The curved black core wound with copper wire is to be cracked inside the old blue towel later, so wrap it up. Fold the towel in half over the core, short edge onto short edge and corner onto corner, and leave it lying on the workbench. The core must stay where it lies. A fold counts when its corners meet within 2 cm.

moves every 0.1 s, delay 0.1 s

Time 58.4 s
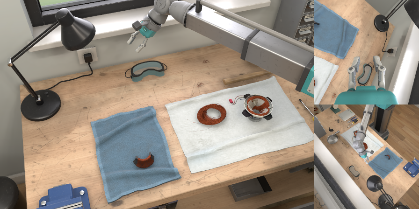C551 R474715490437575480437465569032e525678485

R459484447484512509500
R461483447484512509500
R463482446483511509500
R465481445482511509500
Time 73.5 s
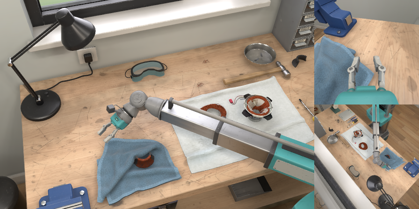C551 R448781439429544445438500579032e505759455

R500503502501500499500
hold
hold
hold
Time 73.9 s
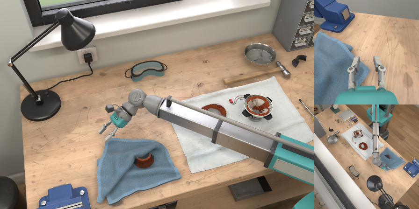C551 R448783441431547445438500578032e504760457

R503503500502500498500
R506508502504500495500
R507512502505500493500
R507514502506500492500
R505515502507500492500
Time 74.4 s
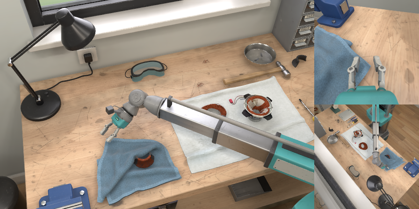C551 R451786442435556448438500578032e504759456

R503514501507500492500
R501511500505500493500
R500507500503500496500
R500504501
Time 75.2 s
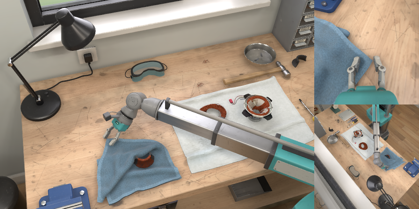C551 R452792442442567453438501579033e502759454

R500502501501499500490
R500502502502499500490
hold
hold
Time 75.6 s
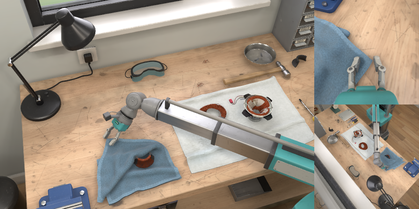C551 R452792442442567453438501578032e502759454

R499502502501500500490
R498502502501500500490
R498503502502500500490
R498503502502500500491
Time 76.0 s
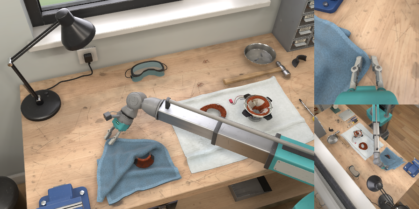C551 R452791442442566452438502578018e502759454

R498503502502500501494
R497503502502500501495
hold
hold
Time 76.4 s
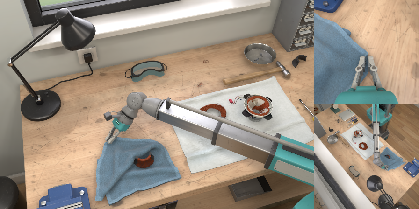C551 R452791442442566453438501578004e502759454

R499499501499500502500
R501494499497500505500
R507486495494499509490
R513478492491498512500
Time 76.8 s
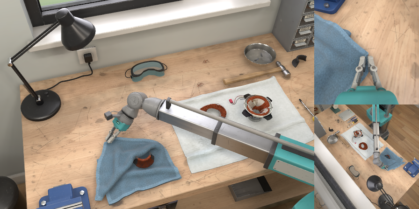C551 R452791442440564452437500578004e504759455

R516473491488498514500
R518471489487497515500
R521469488487496515500
R524469487487496515500
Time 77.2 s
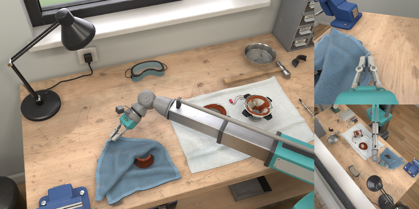C551 R460779437431540440434500575003e517759455

R528468485487495514500
R532469482487494513500
R538473479489493511500
R544479477492491509500
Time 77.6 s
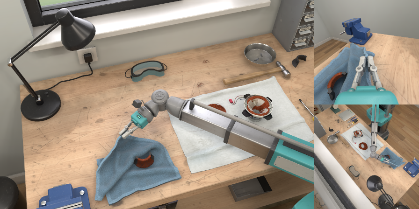C551 R473766430430514430429500570003e530759452

R547493476497490503500
R548507477503491497500
R545518478508491493500
R542525478512492491500
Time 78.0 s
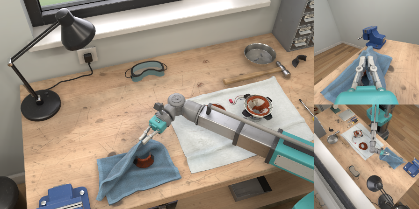C551 R493765420440512421421500561003e545759445

R537530479515493490500
R532529481515494490500
R523523486512495492500
R515515491508497495500
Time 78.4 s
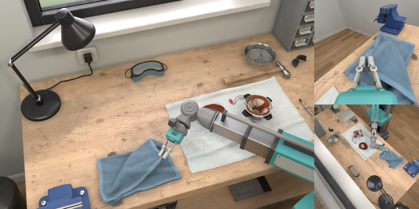C551 R508777411450536421415500553003e554759438

R507508495504498497500
hold
hold
hold
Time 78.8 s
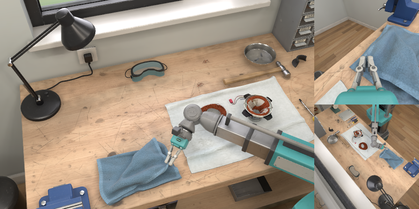C551 R511780410454542422414501551003e555759436

hold
R504504497502500499500
R509508494505499498500
R513511491507498497500
R515514490508497495500
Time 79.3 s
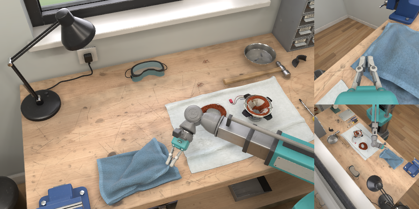C551 R512781408455545423414500551003e556759434

R515515489509497495500
R514514490508498495500
R510510492506498496500
R506506495504498498500
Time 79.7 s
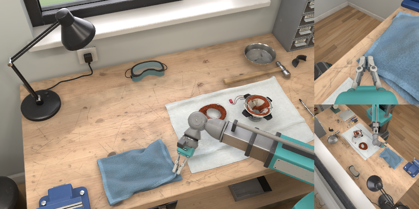C551 R519787404461557428412500548003e560759428

R503503498502499499500
R501501499
hold
hold
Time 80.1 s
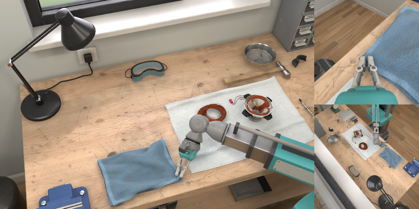C551 R520789402463561430412500547003e560759426

R500500500500500500529
hold
R500499500
hold
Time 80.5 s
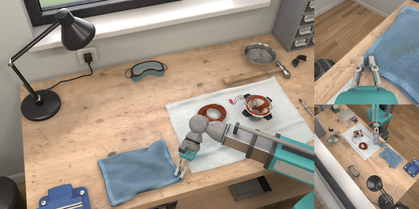C551 R520789402463561430412500547014e560759426

hold
R501499500499500501500
R505499498
R510499495
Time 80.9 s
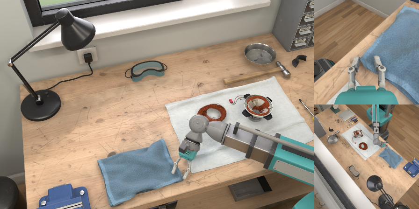C551 R520789402463560429412500547032e561759426

R515498492499500501500
R516495491497500502500
R513488493493500503500
R508483496489500505500
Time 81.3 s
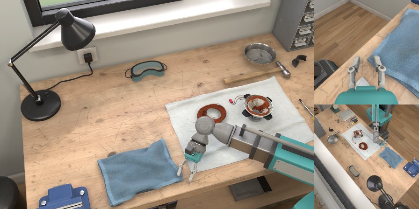C551 R526788399462558428412500547032e567759424

R504484498490500505500
R501488498493500504500
R500493499496500502500
hold
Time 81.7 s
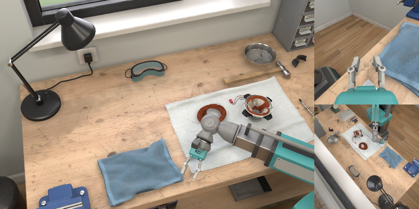C551 R528782398458545421412500547032e570759425

hold
hold
R500498500
R500492500e500493500
R500484500e500485500
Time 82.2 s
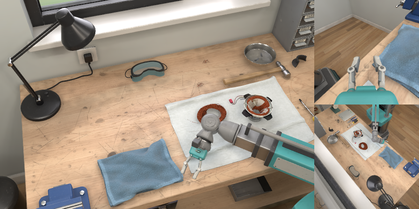C551 R528781398458544421412500547032e571759425

R500477500e500479501
R500472500e500478501
R500471500e500478502
R500472500e500478501
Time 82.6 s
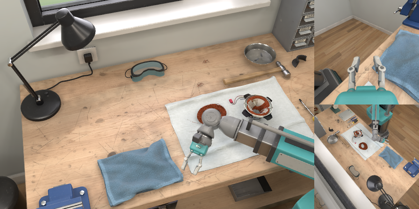C551 R528771398458543420412500547032e571748426

R500474500e500478501
R500474500e500478500
R500475500e500478500
R500479500e499478499
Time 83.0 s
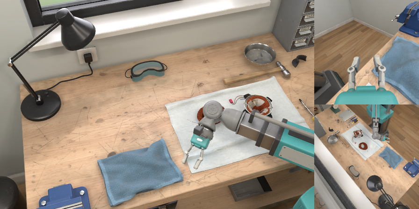C551 R528762398458542420412500547032e571741426

R500487500e499484499
hold
hold
hold
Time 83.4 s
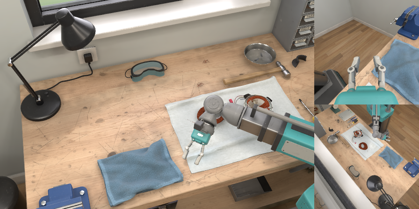C551 R528756398458544421412500547032e570734425

hold
hold
hold
hold
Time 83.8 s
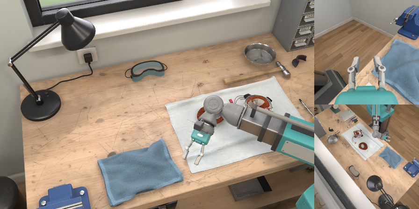C551 R528756398458544421412500547032e570734425

hold
hold
hold
hold
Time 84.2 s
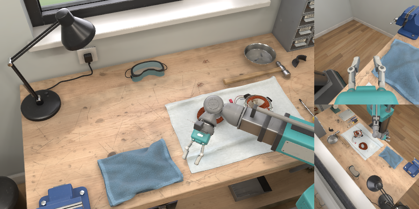C551 R528756398458544421412500547032e570734426

done
